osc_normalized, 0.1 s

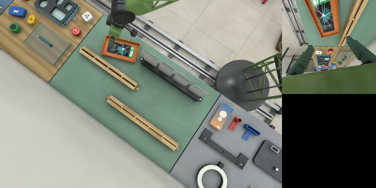R 1070 -208 981, 30 -11 -95, 33 94 0, 104. Base. Camera 970 200 1722, -1 -13 -99, -100 9 0

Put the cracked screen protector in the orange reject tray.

done
